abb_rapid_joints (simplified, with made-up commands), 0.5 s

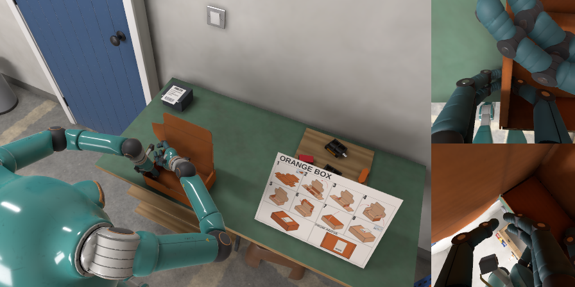R joints 44 44 -45 101 -105 29 3, 512 -8 102, 40 82 -42, -58 -13 -80, 10, tips 0 -16 146, 12 8 145, -12 15 147. L joints 66 24 -62 99 -133 92 -14, 433 -7 28, 20 -4 -98, -4 -100 3, 5, tips 0 13 143, 12 -8 145, -12 -9 144. Torso joints 467. Base. Camera -98 -562 1161, 56 27 -79, 44 -90 1
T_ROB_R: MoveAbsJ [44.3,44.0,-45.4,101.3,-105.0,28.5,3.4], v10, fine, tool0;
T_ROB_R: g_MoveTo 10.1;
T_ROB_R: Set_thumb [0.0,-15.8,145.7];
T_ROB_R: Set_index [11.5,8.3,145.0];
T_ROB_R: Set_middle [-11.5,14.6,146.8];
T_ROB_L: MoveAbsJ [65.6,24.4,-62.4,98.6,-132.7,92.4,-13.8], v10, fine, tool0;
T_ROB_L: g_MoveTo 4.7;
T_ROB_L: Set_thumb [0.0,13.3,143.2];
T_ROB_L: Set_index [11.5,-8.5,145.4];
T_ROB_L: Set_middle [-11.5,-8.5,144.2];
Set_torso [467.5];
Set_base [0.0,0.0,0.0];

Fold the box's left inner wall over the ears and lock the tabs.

T_ROB_R: MoveAbsJ [47.7,49.6,-43.2,107.2,-109.6,47.4,27.6], v100, fine, tool0;
T_ROB_R: g_MoveTo 24.4;
T_ROB_R: Set_thumb [0.0,-16.0,145.8];
T_ROB_R: Set_index [11.5,34.9,150.5];
T_ROB_R: Set_middle [-11.5,16.2,147.0];
T_ROB_L: MoveAbsJ [65.5,24.4,-62.6,98.8,-132.9,92.3,-13.6], v10, fine, tool0;
T_ROB_L: g_MoveTo 34.2;
T_ROB_L: Set_thumb [0.0,29.4,144.8];
T_ROB_L: Set_index [11.5,-25.4,146.0];
T_ROB_L: Set_middle [-11.5,-24.1,145.8];
Set_base [0.2,-0.1,0.0];
